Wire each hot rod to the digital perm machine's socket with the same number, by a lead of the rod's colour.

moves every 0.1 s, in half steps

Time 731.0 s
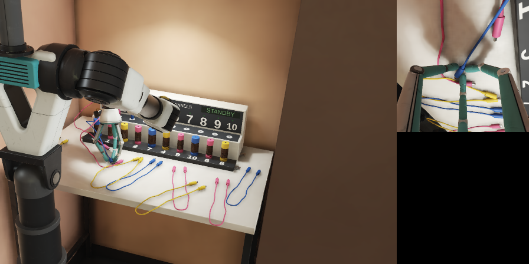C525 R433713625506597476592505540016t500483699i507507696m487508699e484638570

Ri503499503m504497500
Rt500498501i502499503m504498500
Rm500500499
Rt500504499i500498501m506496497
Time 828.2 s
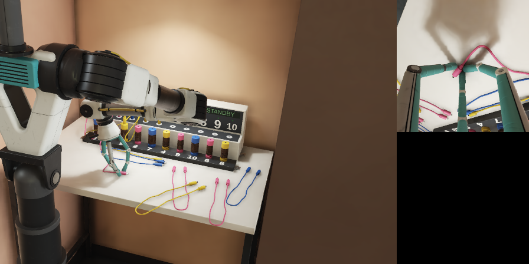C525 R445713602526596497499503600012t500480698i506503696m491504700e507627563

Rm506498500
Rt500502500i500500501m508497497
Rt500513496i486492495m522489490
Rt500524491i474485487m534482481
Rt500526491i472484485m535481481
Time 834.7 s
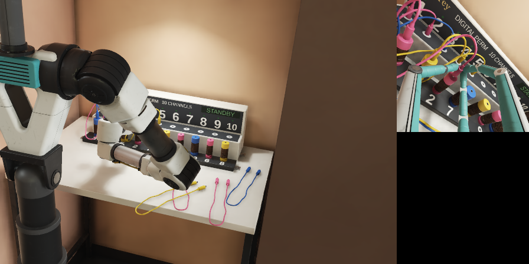C525 R456682656525526593596478480004t500484696i505503696m498503698e501662525

R506518497i460477474e492514479
R504520496i461477475m542474470e486518479
R504524496e486516481
R504526498e485514483
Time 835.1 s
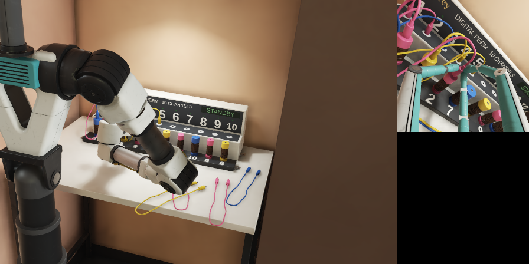C525 R457683656525526593596478481004t500485696i504504696m498504698e499664522

R504526498e489510485
hold
hold
hold
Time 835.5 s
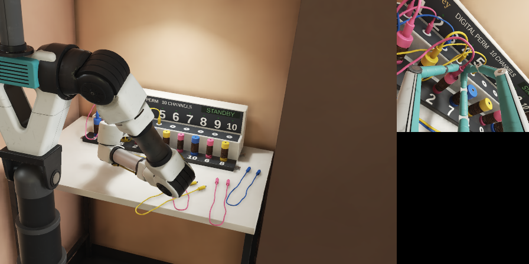C525 R457684656525525593596478481004t500485695i504504696m498504698e498666521

R503508494t500529489i464478477m538475473
R503498494t500521492i473483484m529481482e495506492
R503496494t500507498i490494496m511493495e495506490
Rt500500499i500501501m500501500e495506492
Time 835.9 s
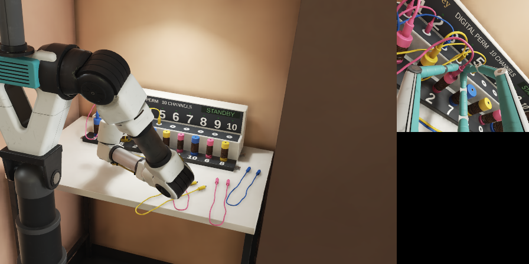C525 R457683656525527593596478481006t500483696i505504696m497503698e497666520

R499494488t500500499i501501501m500501500
R496490482t500502499i500501499m501500499e492510481
R491480467t500501500i500500499m501500499e483516464
R484472450498500500500i500501499m500501499e476522450
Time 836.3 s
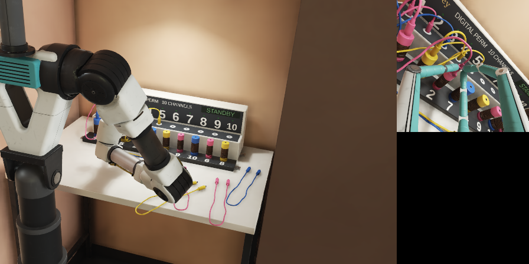C525 R457682653525527593596478481008t500483695i506505697m496504698e496668517

R474460424496500500500t500497501i504503501m497502500e485518442
R469454399488502503500t500496502i508504502m490505501e493514443
R466450381463502509500t500496503i508504502m489505501e491510465
R465452375438502517500i506502502e476512500
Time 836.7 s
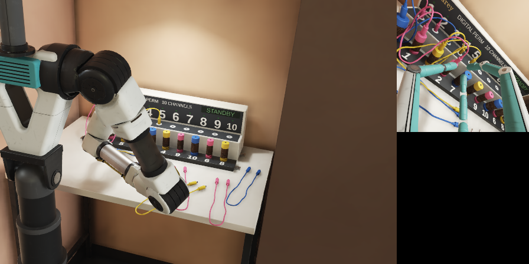C525 R453675636525539589596479482025t500478698i514509698m485510699e493671508

R465462391434500516500t500501501e466512527
R469476417445498513500t500502501i502501501m498500501e465510537
R480486452465498507500
R490492477m499500500
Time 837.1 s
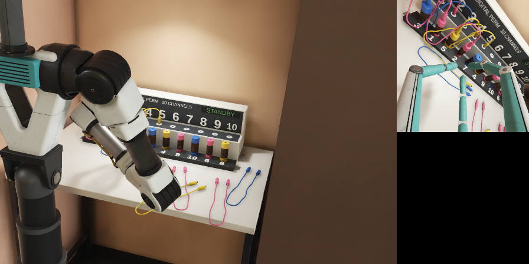C525 R448673622520564574598482489027t500480700i517510700m483510700e488672512

hold
hold
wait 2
R500498500
R502500500498498498500
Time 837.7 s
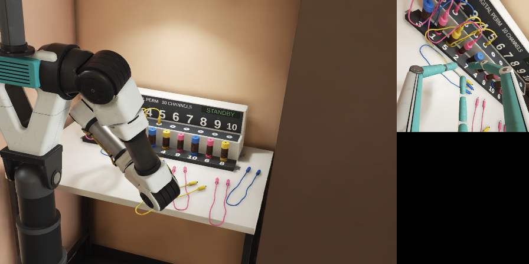C525 R448673621520566573598482490027t500480700i517510700m483510699e487673514

R506502501497496494500e504500494
R512504501495494490500
R518508502493490485500e503500492
R524510502490488481500e505500492
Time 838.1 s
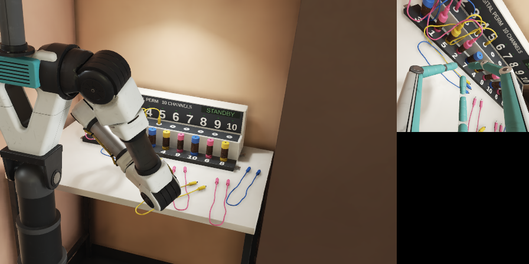C525 R450674621521566572597477493027t500480700i517510700m483510699e488672513

R528512502486484477500e503500492
R532514503484480475500e504498494
R538516503482478470500e507498493
R544518504481474468500e509498491
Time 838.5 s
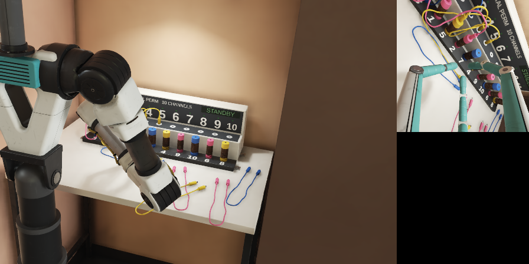C525 R456677622523569568593463506027t500480700i517510700m483510699e488672512

R550518502477472466500e509498491
R554520501475468466500e509498491
R556522499473466464500e509498491
R560524499471462463500e511498489
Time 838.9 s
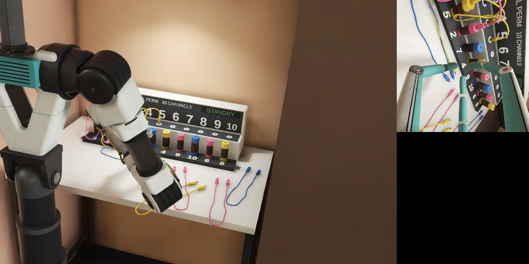C525 R464680622525573563583450525027t500480700i517510700m483510699e489672511

R564522498469460461500e511496491
R569524496467456463500e511496489
R571524492465452463500e511496489
R573526490465450465500e511498487
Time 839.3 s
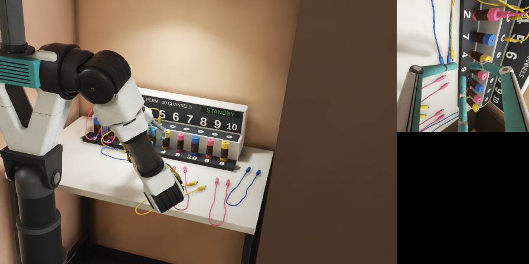C525 R477686621527579555558441556027t500480700i517510700m483510699e491672509

R573524486465446465500e511498487
R574524484463444467500e511496487
R576522480463442467500e511496487
R576522478465442469500e511496487
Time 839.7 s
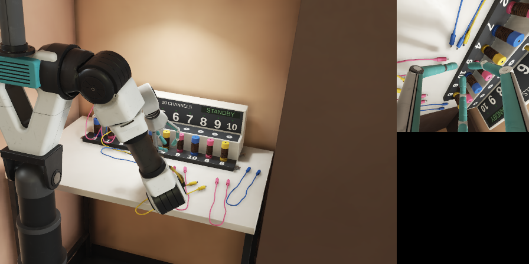C525 R490691618527584546525447581027t500480700i517510700m483510699e493671507

R574522476464440471500e511496485
R572520474466438475500e511496487
R572518474466436477500e511494487
R571518472468436479500e513496487
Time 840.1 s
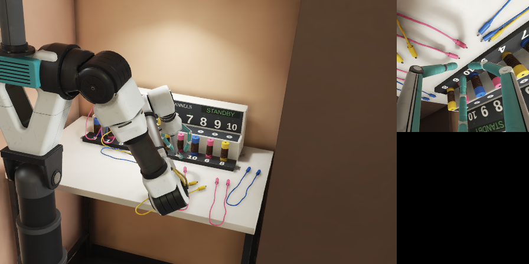C525 R503695614525589538486464592027t500480700i517510700m483510699e494671505

R569516470469436481500e513496487
R565514467473436484500e511496485
R563512467475436486500e511496485
R559510467477438488500e511494485
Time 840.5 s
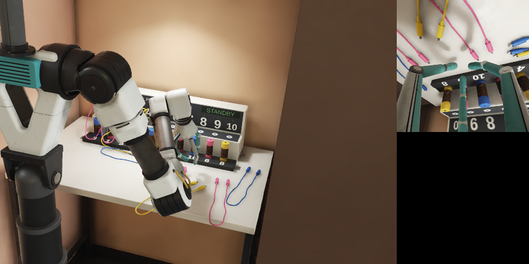C525 R513698609522592533454480587027t500480700i517510700m483510699e496670503

R555508469479440488500e511494487
R551508468481442490500e511496487
R547506468485444491500e509496487
R545504470487446493500e509496487
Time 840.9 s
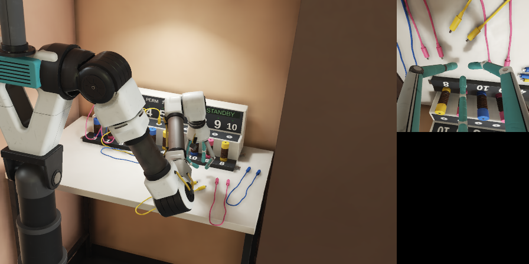C525 R524700603516595528423494564027t500480700i517510700m483510699e498669501

R541504469489450493500e509496489
R536502473490454495500e509496491
R532502475492458495500e507496491
R530500476494460496500e507496493
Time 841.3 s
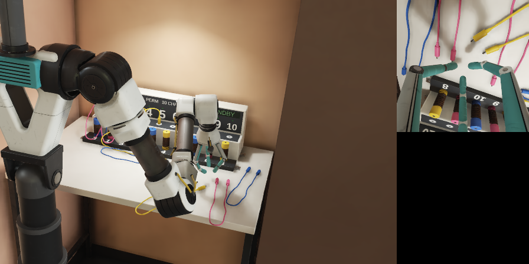C525 R530702598511596526408500540027t500480700i517510700m483510699e499669499

R526500478494464496500e507496493
R522498480496470498500e506496495
R517498483496474498500e506496495
R513498487498480498500e504498494
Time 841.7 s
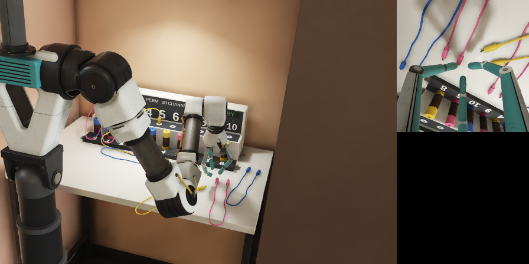C525 R534702595508596525402502522027t500480700i517510700m483510699e499668498

R509498491498484498500e504498496
R505498492500488498500e502498496
hold
hold
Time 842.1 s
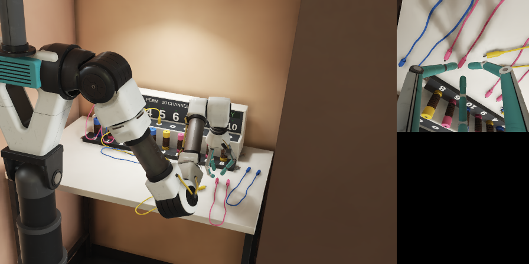C525 R536702594507597525401503514027t500480700i517510700m483510699e500668497

R498496498500500500500
hold
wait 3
R498506500
R498518502
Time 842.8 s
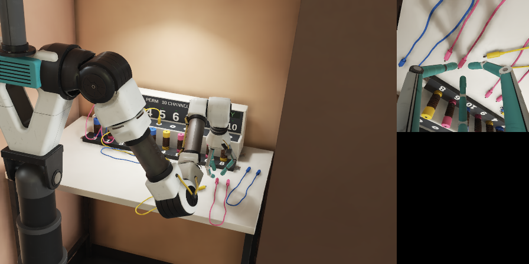C525 R536703594507597525401503514027t500480700i517510700m483510699e500668497

R498536504
R497550506
R498556504
R498552502
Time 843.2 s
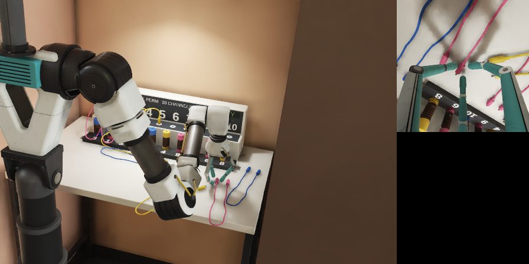C525 R536711595506597525401503514027t500480700i516510699m483510699e498669496

R498540500
R498534498t500503500i500499501m502499500
Rt500505500i502500503m504498500
Ri503499503
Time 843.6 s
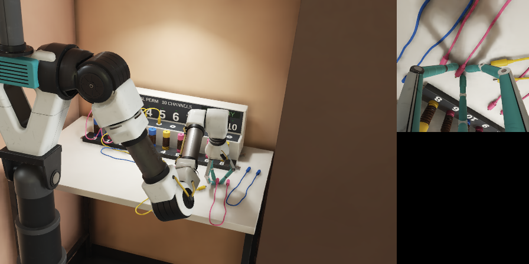C525 R537712595508596526401505514018t500483699i508508696m485509699e498669495

Rt500504500i503499503m504498500
Ri503499503m504498500
Rt500499500i507501503m504498500
Rt500498501m504497500
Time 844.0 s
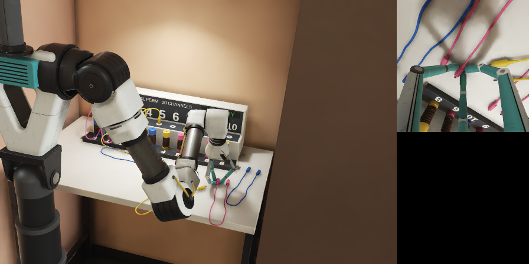C525 R537713595509596526401505514013t500483699i507507696m489507699e498669495

Rm504497500
Rt500498501i506501503m501499499
R494526499t500509497i493494498m514492493
Rt500520493i480486491m527484486
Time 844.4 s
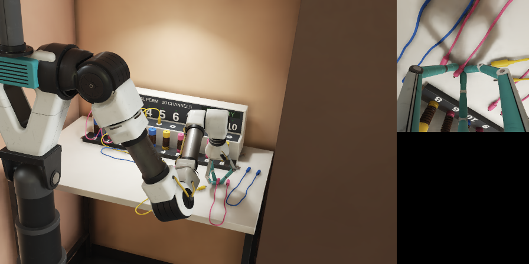C525 R537713595509596526401505514008t500484697i505505695m495505697e498669495

Rt500528489i472482485m533480481
Rm530481483
Rt500526491
Rm529481483
hold
R490522499
R490514499e494504503
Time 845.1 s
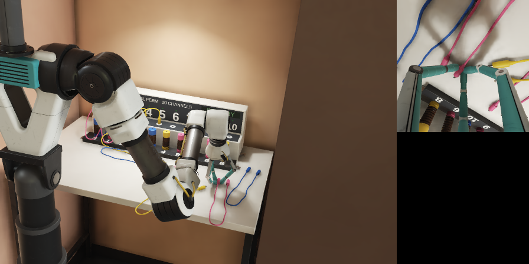C525 R537713595509596526401505514005t500485696i504505695m496504696e498669495

R490504499e496504506
R490486499
R490466499
R494456499i475483486
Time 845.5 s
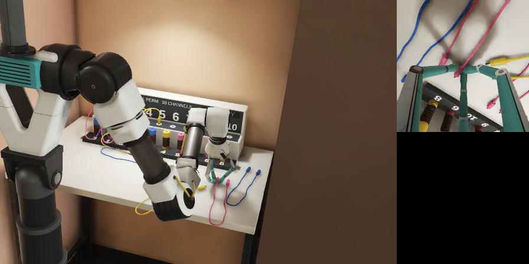C525 R536711595507597525401504514005t500485697i503505695m496504697e498669496

R496458500t500518494i483487492m521486489
R498472498t500517494i485488493m519487490
hold
hold
